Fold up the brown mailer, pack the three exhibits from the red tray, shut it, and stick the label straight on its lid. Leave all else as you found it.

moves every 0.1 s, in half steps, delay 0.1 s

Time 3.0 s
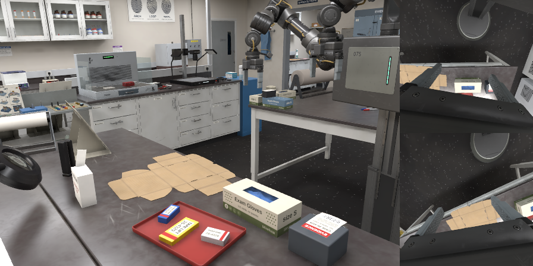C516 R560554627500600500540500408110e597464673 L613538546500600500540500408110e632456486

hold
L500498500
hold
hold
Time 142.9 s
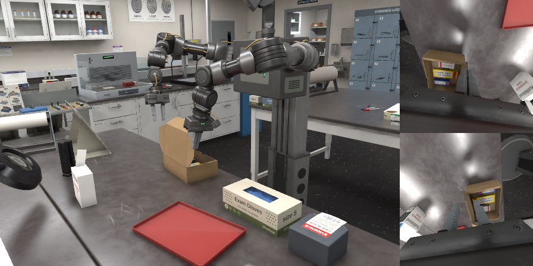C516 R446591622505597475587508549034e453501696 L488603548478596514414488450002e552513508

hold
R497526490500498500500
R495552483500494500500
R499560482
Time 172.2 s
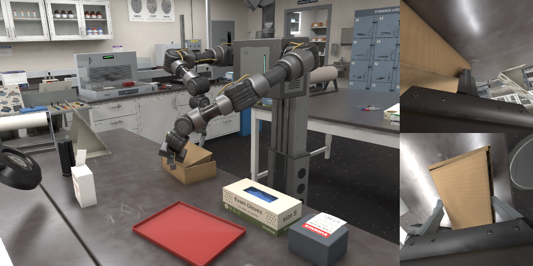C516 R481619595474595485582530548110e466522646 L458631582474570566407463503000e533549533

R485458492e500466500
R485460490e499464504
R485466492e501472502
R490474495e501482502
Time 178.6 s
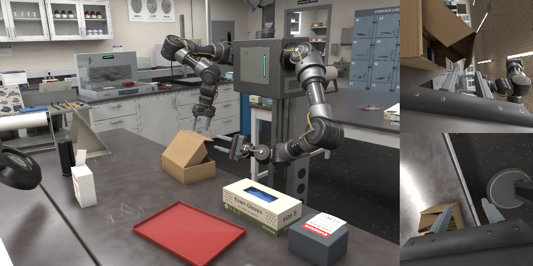C516 R494610641475597506585519549070e465507649 L512609586414485548525404515038e603582512

L435478505
L452488502500498500500e464496504
L475492499e478496502
hold
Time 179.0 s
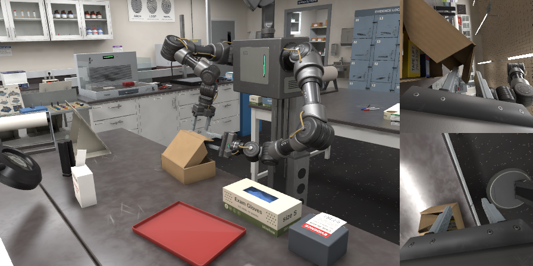C516 R494610641475597506585519549070e465507649 L500605586413484547525404515038e595582513

L502500499
L502500499500500500462
hold
hold
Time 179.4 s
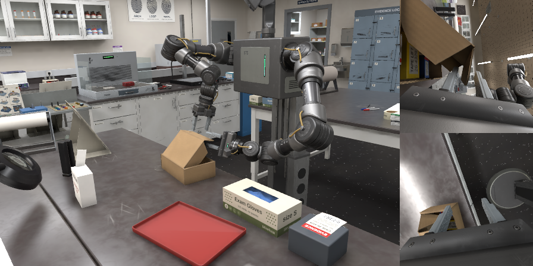C516 R494610641475597506585519549070e465507649 L500605586413484547525404515031e594582513

hold
hold
hold
L500498500501500498500
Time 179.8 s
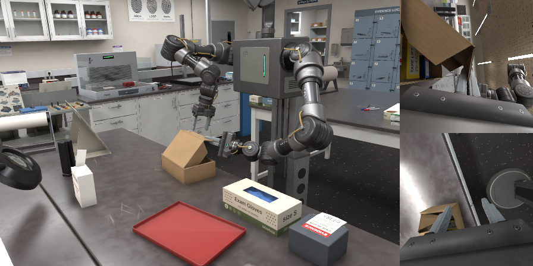C516 R494610641475597506585519549070e465507649 L500605586413484547525404515002e594582513

L495488497507500488500
L492478494514500477500
L488472493517500472500
L488472493518502470500
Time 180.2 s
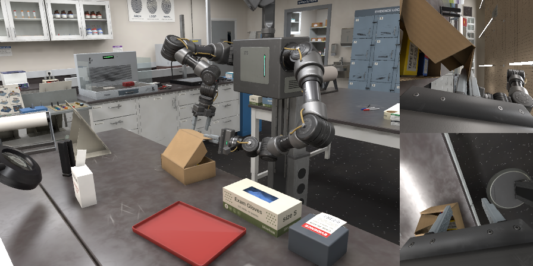C516 R494610641475597506585519549070e465507649 L499602585412491546514401509002e594579511

L485472492518502470500
L485472490519502472500
L482474489519500472500
L482474489518500470500
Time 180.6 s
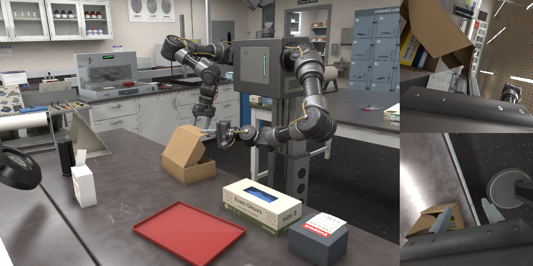C516 R494610641475597506585519549070e465507649 L496597583411504546493400496002e593572506

L480474489518500470500e476448476
R499502496 L480476489518500470500
R501510475 L478478488518502470500
R503520453e513512475 L478478488518502470500
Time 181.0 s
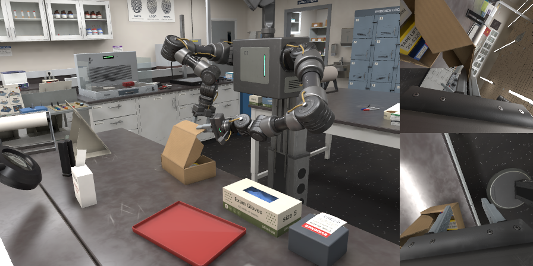C516 R494610640475597506585519549070e465507649 L492592581414518547471406483002e589562501

R505524438500498500500 L477478486518500470500
R503526434 L480480487517500472500
R504526436 L487488491511500482500
R503524441 L495494497
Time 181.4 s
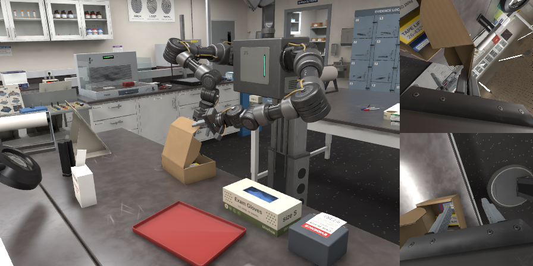C516 R495616628475597506584519550070e469510644 L487588578419529550453416473002e584551498

R504514463
R502506485
hold
hold
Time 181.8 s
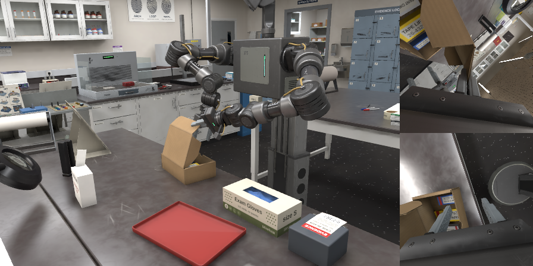C516 R495618621475597506584519550070e471514640 L487588578419530551452417472002e584549497

hold
R475530493
R451560483498502499500
R443576477e483554520 Le500500500
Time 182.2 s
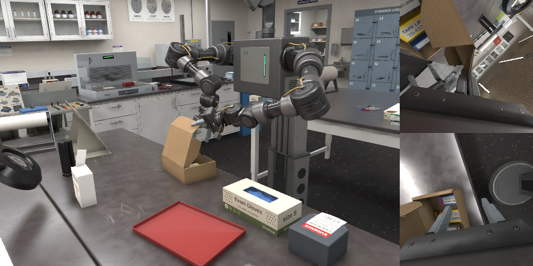C516 R492622620475597506584519550070e471515640 L487588578419530551452417472002e583549497

R447574476e493556512
R463566480e497558509 L500500500502500501500
R478556488e494564516 L502500499
R489540493e499550511
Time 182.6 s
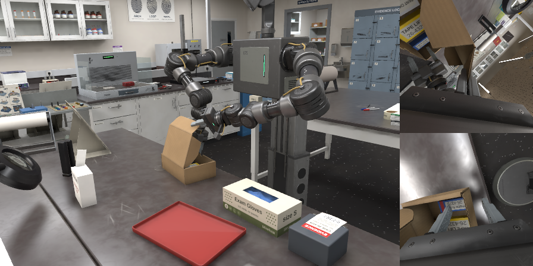C516 R483637616476597506585518549070e468527644 L487588578419529551452417472002e584549497

R495526497
R498514499
R499508498
R500502494
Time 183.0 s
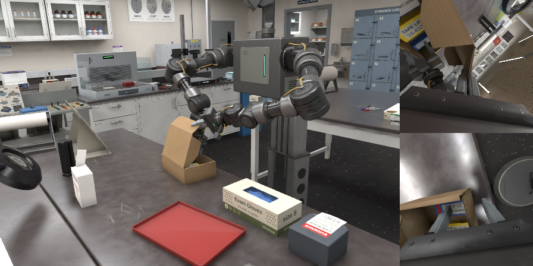C516 R482641615476597505585519549070e468534645 L487588578419529551452417472002e584549497

R501502489
R502502485
R502502485
R500502485
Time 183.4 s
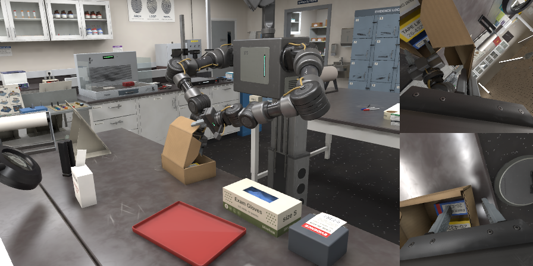C516 R482641613475597505585519549070e469534644 L487588578419530551452417472002e583549497

R500500485
hold
hold
hold
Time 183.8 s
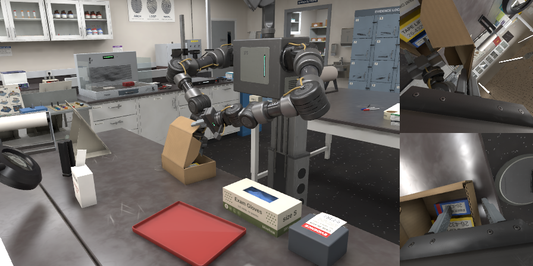C516 R482641611476597505585519549070e470535643 L487588578419529551452417472002e583549497

R501490498501500498500
R508482491
R528486469503500497500
R548498450503500495500
R539510457
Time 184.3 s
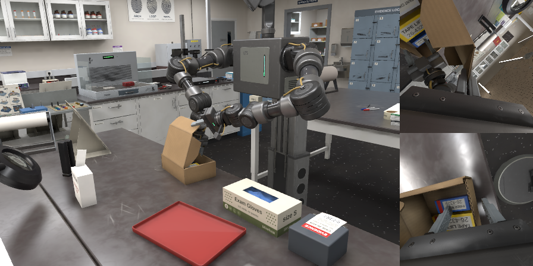C516 R484639608477597506585517550070e471533641 L487588578419530550452417472002e584549497

R518520478
R503520495
R498514501
R496506499
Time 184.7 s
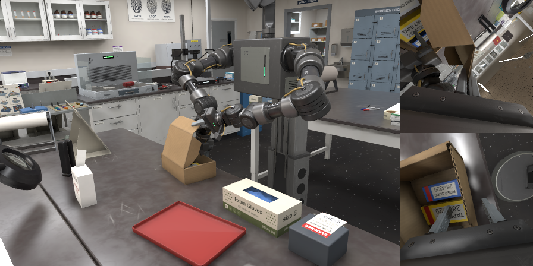C516 R490642602479597507586515549070e476537636 L487588578419529551452417471002e584550497

R493502498
R491502497
R490502495
hold
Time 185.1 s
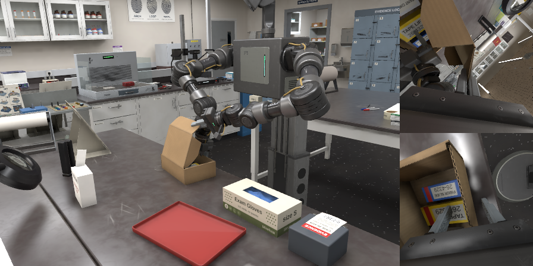C516 R489643602478597506585516550070e476537636 L487588578419530550452417471002e583550497

R496500499
R501486504501500502500
R503468512499500504500e492472502
R506448536e479454514
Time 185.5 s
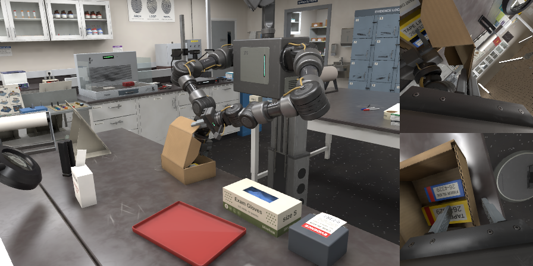C516 R488642602478597507585516550070e476537636 L487588578419530550452417472002e584549497

R507436560497500503500e469444528
R513430578499500502500e465442536
R520428582e476432526 Le502502499
R526430582e489422514
